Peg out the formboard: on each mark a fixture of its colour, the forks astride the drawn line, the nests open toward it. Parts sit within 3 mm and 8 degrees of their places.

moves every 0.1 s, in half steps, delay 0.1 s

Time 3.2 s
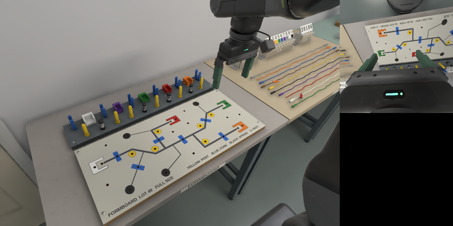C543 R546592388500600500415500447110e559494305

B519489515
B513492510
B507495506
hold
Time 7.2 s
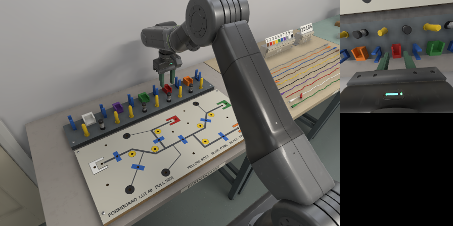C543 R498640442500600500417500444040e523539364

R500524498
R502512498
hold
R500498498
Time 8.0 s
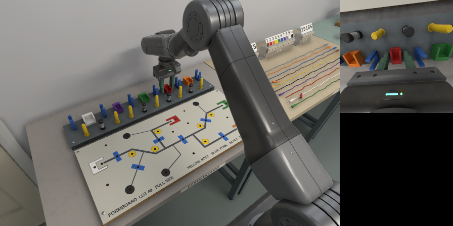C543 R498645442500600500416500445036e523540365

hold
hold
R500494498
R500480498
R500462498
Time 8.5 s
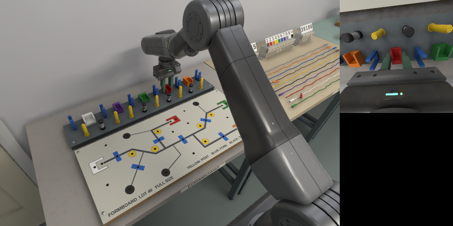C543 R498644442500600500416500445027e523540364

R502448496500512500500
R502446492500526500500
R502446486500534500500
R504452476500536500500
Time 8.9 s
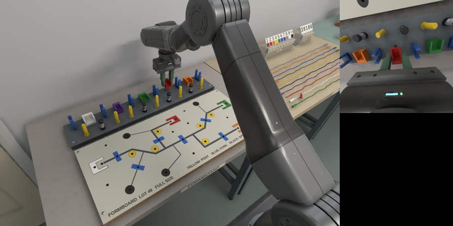C543 R498634441500600500410500456027e525534361

R506456466500536500500
R506464460500538500500
R506472454500538500500
R508480450500538500500
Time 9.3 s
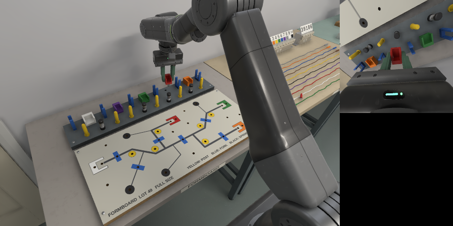C543 R499625434500600500402500482027e527525354

R510484446500538500500
R508488446498536500500
R508492446500536500500
R508498446500538500500
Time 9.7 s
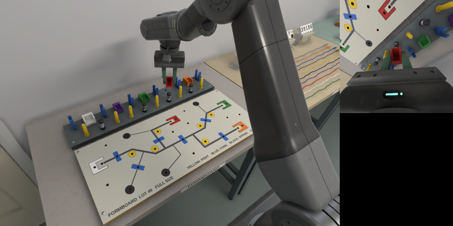C543 R500623423500600500400500510027e529518346

R510500444500538500500
R508502446500538500500
R508504446500536500500
R508508446500536500500
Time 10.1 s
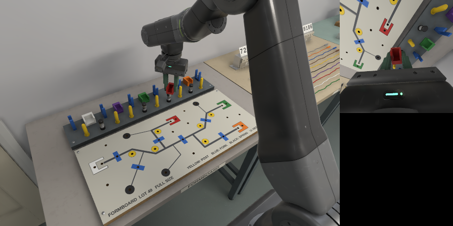C543 R502623411500600500407500537027e531512339

R510512448500538500500
R508518452500538502500
R506528456500538502500
R506536462498538500500
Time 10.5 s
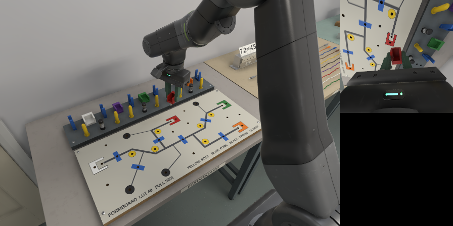C543 R504627401500600500421500562027e532509335

R506542472498536500500
R504544480500536500500
R502538490502528500500
R502528496500516500500
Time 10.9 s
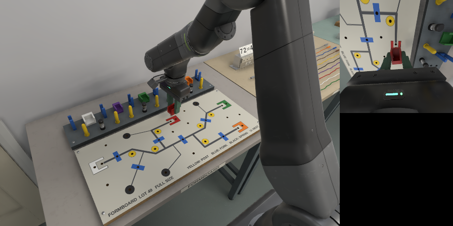C543 R504636396500600500441500580027e529511336

R502514498500508500500
hold
hold
hold
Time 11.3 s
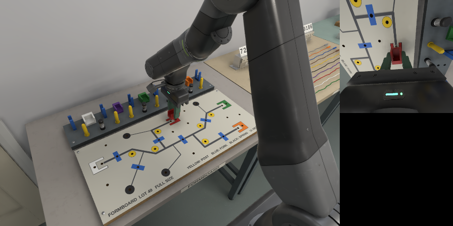C543 R505639396500600500445500584027e528512337

R498504500
R498510498
R498516498
R500520498
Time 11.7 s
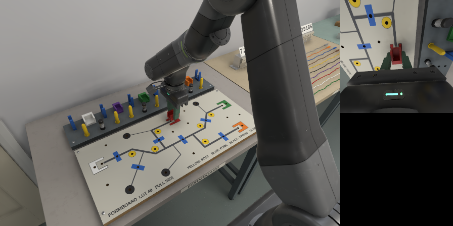C543 R504641396500600500445500583027e527513338

R502520498
R500518498
hold
R500502498
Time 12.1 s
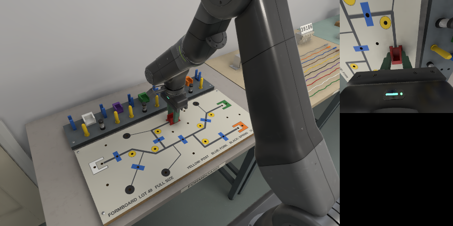C543 R504645396500600500445500583027e526515340

hold
hold
R500500498500500500515
hold
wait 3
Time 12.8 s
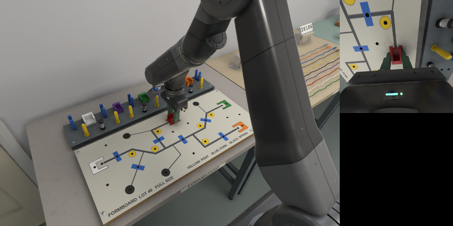C543 R504645395500600500445500583042e526515340

hold
R502488500
R502470500
R498446504
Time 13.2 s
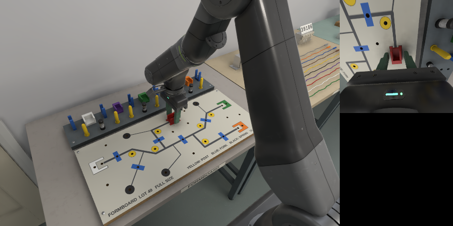C543 R504642396500600500445500583042e527514339

R488424514
R472426534500500500488
R454452558
R442480574
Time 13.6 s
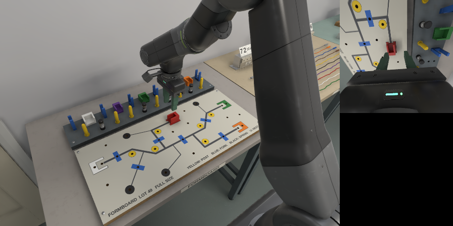C543 R498629403500600500445500583042e528512337

R440496574
R452504558
R470508538
R486508518
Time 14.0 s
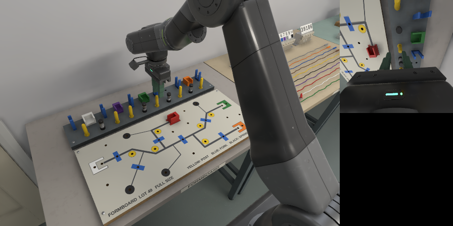C543 R488629416501600500445501583030e522521345

R496504506
R500500500
hold
hold
R502528500
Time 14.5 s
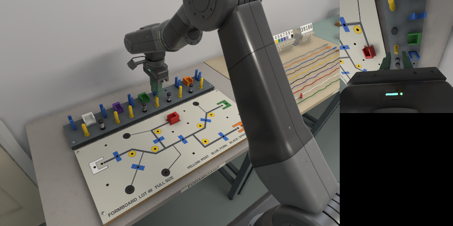C543 R487630417500600500445500583030e521522346

R502554500500500502500
R502554500
R502534498
R502516498
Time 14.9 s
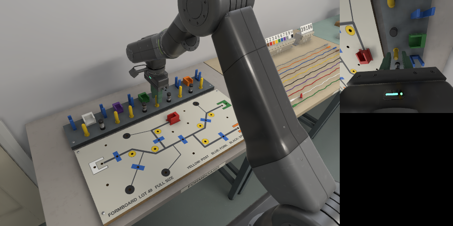C543 R487640417500600500445500583030e519526349

hold
hold
R500498498502500500470
hold
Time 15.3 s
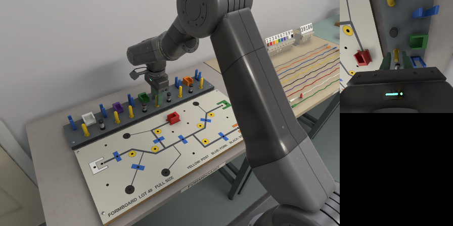C543 R487641417500600500445500583030e519526349

hold
hold
hold
hold
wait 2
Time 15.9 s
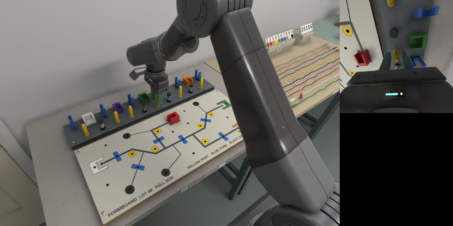C543 R487641417500600501445499583018e519526349

hold
hold
R502496498
R502480498
R502458498
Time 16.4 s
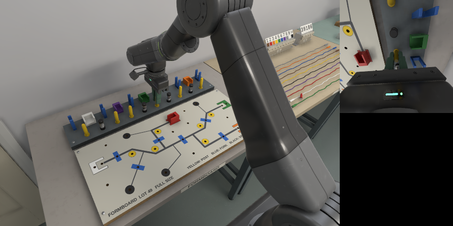C543 R487639417500600501445499583012e519525349

R512436488
R524426474
R546444452
R564470434
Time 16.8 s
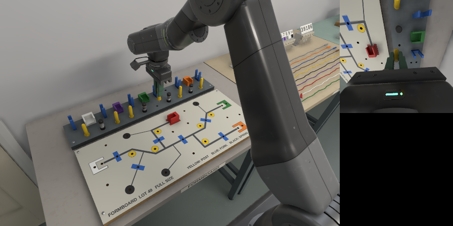C543 R492626411499600501445499583012e525516341

R574488424
R576492422
R576496422
R576500422
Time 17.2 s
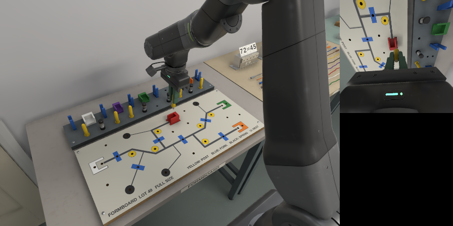C543 R508625395499600501445499583012e535505330

R574502422
R574504422
R572510424
R570518426
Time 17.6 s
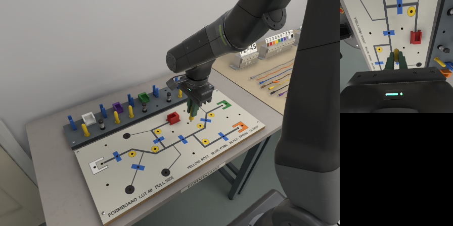C543 R524626379499600501445499583012e544498320

R558530440
R542538456
R522536478
R508526492
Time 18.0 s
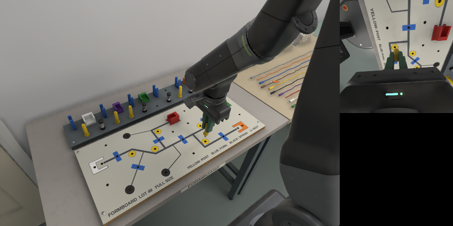C543 R533633369500600501445499583012e546498319

R500512498
hold
hold
R500500500
hold
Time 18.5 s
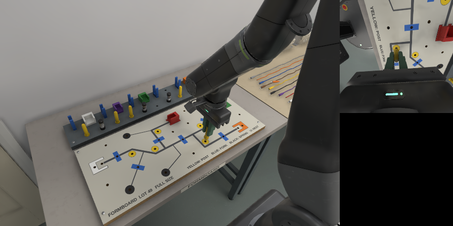C543 R533635369500600501445499583012e545498321

R500504498
R500510498
R500516498
R500520498
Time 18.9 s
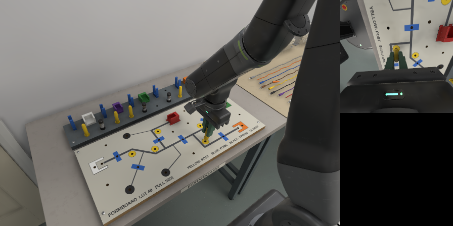C543 R533637369500600501445499583012e544499322

R500520498
R500518498
R502510498
hold
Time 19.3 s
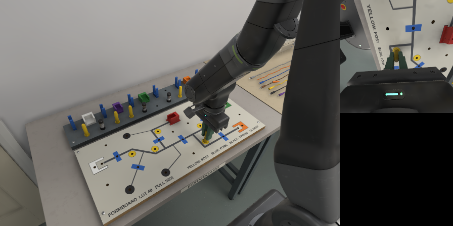C543 R533641369500600500445500583012e542501325

hold
R500502500500500500518
hold
hold
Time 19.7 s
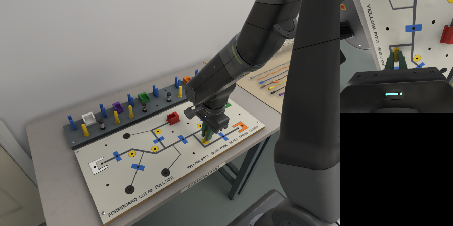C543 R533641369500600500445499583016e542501325

hold
hold
R502498498
R502488498
R500470498
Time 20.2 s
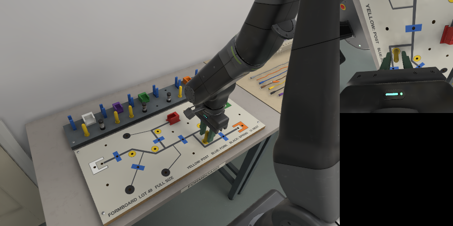C543 R533641369500600500445499583030e542501325

R498444502
R496418506
R482420524500500500516
R460446554
